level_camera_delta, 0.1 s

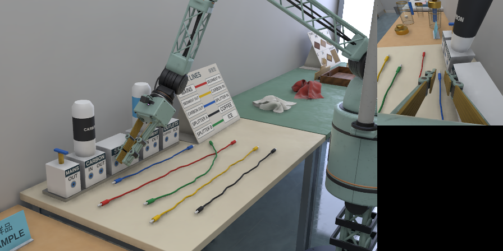R -210 663 1582, -48 70 -53, -69 7 72, 29. Camera 748, 1 32 95, 100 -2 0

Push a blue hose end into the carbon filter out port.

R500501500
